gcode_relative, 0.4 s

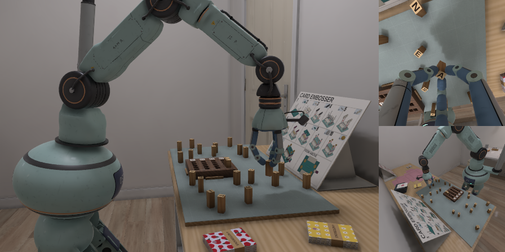R 503 -219 110, 0 0 -100, -73 -68 0, 16, tips 0 -16 146, 14 7 147, -14 8 147. Base. Camera 189 -1007 364, 11 98 -18, 99 -12 -3

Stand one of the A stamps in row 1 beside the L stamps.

G91 G1 X-34.2 Y96.3 Z12.3 A0.0 B-0.1 C21.5 S1.0
